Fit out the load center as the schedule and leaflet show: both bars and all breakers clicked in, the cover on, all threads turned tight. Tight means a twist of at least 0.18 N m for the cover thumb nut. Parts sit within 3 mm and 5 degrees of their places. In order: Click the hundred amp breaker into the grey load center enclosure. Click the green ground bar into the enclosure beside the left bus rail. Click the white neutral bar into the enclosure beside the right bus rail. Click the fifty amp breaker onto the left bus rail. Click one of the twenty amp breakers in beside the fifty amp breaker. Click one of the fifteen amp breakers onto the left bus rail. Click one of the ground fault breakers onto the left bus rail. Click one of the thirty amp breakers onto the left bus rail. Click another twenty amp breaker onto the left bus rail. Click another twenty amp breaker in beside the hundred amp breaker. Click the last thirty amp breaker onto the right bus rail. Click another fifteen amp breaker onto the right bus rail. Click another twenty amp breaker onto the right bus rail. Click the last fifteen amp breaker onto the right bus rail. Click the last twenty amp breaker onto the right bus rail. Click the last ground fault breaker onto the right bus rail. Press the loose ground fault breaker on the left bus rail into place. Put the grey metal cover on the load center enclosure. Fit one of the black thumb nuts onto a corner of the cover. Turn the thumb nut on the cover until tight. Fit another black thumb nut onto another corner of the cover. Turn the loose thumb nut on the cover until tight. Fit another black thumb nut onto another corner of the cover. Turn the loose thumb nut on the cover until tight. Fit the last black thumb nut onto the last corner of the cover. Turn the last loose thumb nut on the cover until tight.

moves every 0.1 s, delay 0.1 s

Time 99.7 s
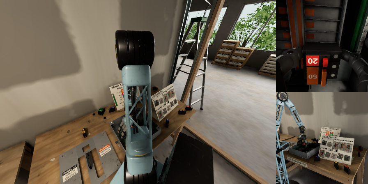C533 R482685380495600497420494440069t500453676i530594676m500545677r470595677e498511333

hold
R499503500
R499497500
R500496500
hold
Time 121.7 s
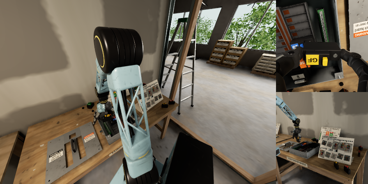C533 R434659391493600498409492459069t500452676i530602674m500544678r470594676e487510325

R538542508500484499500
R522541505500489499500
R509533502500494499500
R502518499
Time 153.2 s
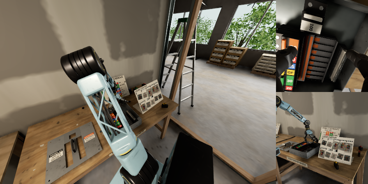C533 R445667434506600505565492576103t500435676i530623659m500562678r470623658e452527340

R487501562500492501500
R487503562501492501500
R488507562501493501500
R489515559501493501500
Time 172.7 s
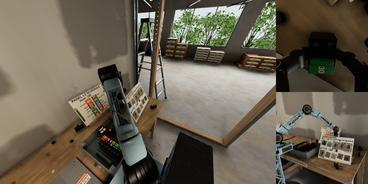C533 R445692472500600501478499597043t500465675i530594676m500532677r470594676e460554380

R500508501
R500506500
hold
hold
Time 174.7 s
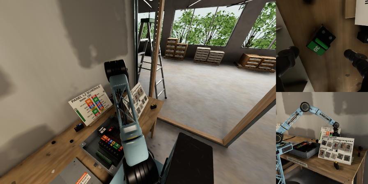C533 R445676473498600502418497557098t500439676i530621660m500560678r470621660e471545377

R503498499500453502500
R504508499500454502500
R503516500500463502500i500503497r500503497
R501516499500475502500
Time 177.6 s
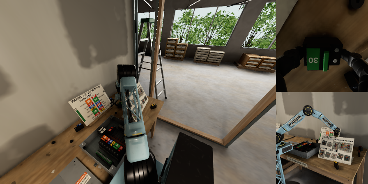C533 R445694473493600498403493478070t500453676i530617663m500546678r470617663e483555388

Rt500529493i500495504m500455486r500495504
Ri500495503r500495503
Ri500493504r500493504
R500499499
R496490494500501500500i500493504r500493504
R491479486500503500500i500492504r500492504
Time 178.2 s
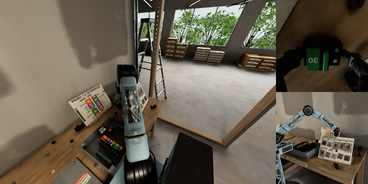C533 R446694473493600498403493478069t500453676i530606671m500546678r470606671e483555388

R482469472501510500500
R476466460500518500500i500494503r500494503
R470464453500524500500i500495502r500495502
R470464453499527500500
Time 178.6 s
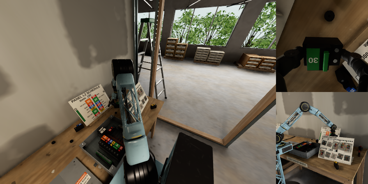C533 R438682460493600500400493496069t500453676i530598675m500545678r470598675e480544378

R470465452499530500500
R472466451499532500500
R476466449499533499500
R480467447499534500500
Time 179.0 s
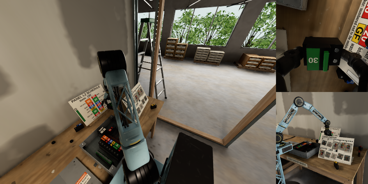C533 R426668441493600503408492539069t500453676i530595676m500545678r470595676e472530359

R488470445499535500500
R496473444499535500500
R506477443499535499500
R515481443499535499500
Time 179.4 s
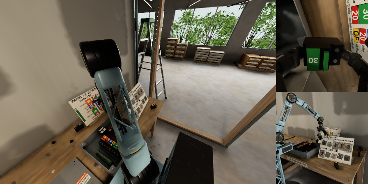C533 R422656418495600506438492578069t500453676i530595676m500546678r470595676e470518337

R524486445499535499500
R532490447499535500500
R538496448499535500500
R541502449499534499500
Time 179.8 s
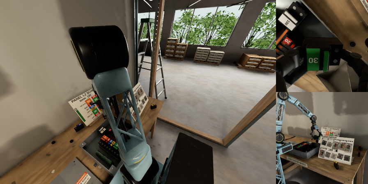C533 R432651396497600508484492598069t500453676i530595676m500546678r470595676e478509316

R540513453499532499500
R537526457499530499500
R530539466499527499500
R521549475499524499500
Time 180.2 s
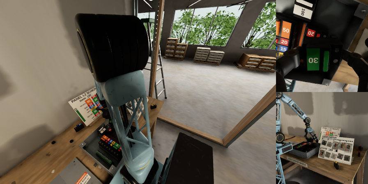C533 R448659377501600508529492596069t500453676i530595676m500546678r470595676e489505305

R512549486499518500500
R506540494499511500500
R502524498500505500500
hold
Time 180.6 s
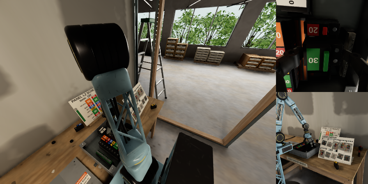C533 R453677372503600506550493587069t500453676i530595676m500546678r470595676e478508313

R500501500500500500500
hold
hold
R498501501
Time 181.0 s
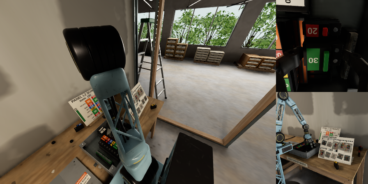C533 R453679372503600506550493586069t500453676i530595676m500546678r470595676e476509315

R496503501
R495506502500499500500
R496508502
R498509501
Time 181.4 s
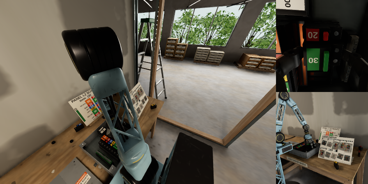C533 R451681372503600506549493587069t500453676i530595676m500546678r470595676e474510317

R499508500
R500509500
R500509500
R501509500
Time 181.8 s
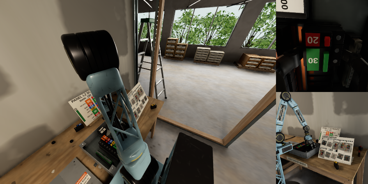C533 R451684373503600506549493587069t500453676i530595676m500545678r470595676e471512320

R501512500
R500513499
hold
Rm500457488
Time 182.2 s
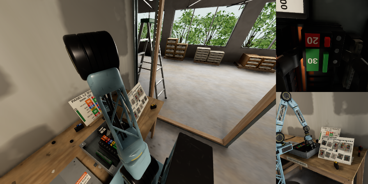C533 R450685373502600506549494587069t500453675i530595676m500545677r470595676e470512322

R501512499
hold
R501507500
R501499500
R501496499
R501496499
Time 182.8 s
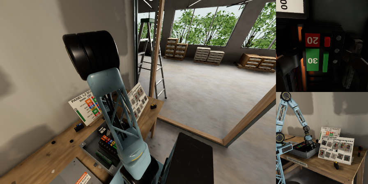C533 R451684373502600506549494587069t500452676i530595676m500545677r470595676e471512320

hold
hold
Rt500494500i500510495m500493499r500510495
Rt500491500i500515492m500513500r500515492
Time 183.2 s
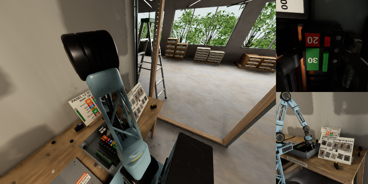C533 R451684372503600506549493587069t500452676i530595676m500545678r470595676e471512320

Rt500488499i500515491m500514500r500515491
Rt500488499i500515490m500515500r500515490
R499500499i500513490m500503500r500513490
Rt500493499i500510493m500495500r500510493
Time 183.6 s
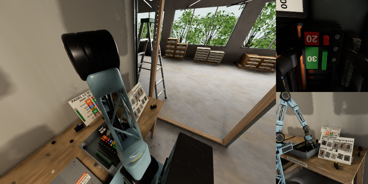C533 R451683373503600506549493587089t500446676i530613665m500558678r470613665e471512319

Rt500495499i500506496m500493500r500506496
Rt500498500i500503498m500494500r500503498
Rt500499500i500503497r500503498
Rt500501501
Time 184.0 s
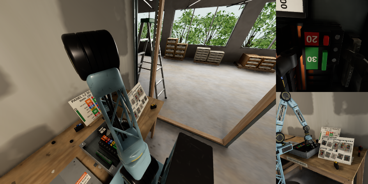C533 R451683373503600506549493587082t500447675i530622659m500552678r470622659e471512320

Rt500502501
Rt500501502i500501499
Rt500500502r500501499
R500497500t500498502i500500501
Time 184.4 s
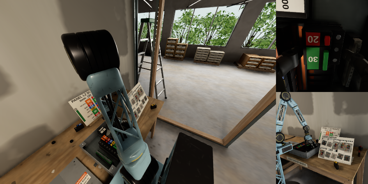C533 R451683372503600506549493587079t500449676i530624657m500551678r470624658e471512320

R500492500t500496501
R500486500t500497499r500502498
R501482500t500500498i500499500
R500478499i500500499
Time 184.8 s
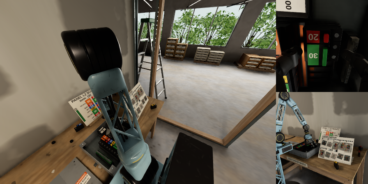C533 R451679372503600506549493587082t500446677i530624657m500551678r470624658e473510317

R499476498i500502498
R498476498i500505495
R499479498i500505495
R500487499i500505495
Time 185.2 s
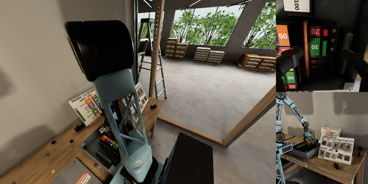C533 R450670372503600506549493587080t500447676i530622660m500551678r470624658e481507310

hold
hold
hold
Ri500505495
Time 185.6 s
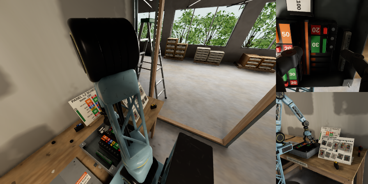C533 R450668371503600506549493587080t500447676i530622659m500551678r470624658e484506307

B500500505
Ri500505495 B500500514
B500500525
R499500499 B500500536
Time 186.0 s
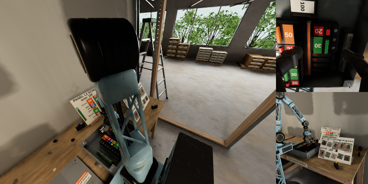C533 R450668371503600506549493587080t500447676i530623659m500551678r470624658e484506307

B500500545
B500500554
B501500561
R499499500 B501500568
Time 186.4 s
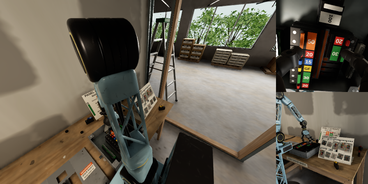C533 R450668371503600506549493587080t500447676i530623659m500551678r470624658e485506308

R499500500 B501500574
B500500578
B500500580
B501500580
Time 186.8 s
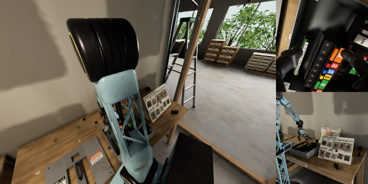C533 R450668371503600506549493587080t500447676i530623659m500551678r470624658e485506308

B501500579
B501500578
B501500574
B501500569
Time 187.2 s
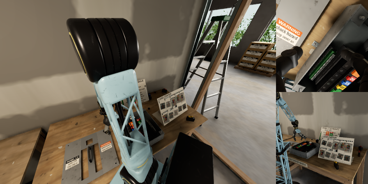C533 R450668371503600506549493587080t500447676i530623659m500551678r470624658e485506308

B501500563
B501500555
B500500547
B500500537
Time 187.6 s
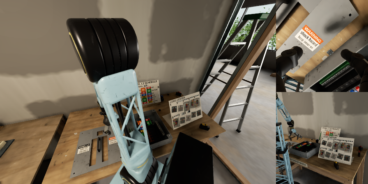C533 R450668371503600506549493587080t500447676i530623659m500551678r470624658e484506308

R501499500 B501500527
B501499516
R501500501 B499499507
B495499501
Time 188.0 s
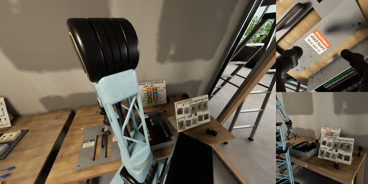C533 R450668371503600506549493587080t500447676i530623659m500551678r470624658e484506307

B487500498
B478500497
B469500495
B461500494
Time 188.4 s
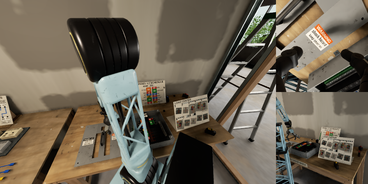C533 R450668371503600506549493587080t500447676i530623659m500551678r470624658e483506308

B453500493
B446501493
B440501494
B435501495
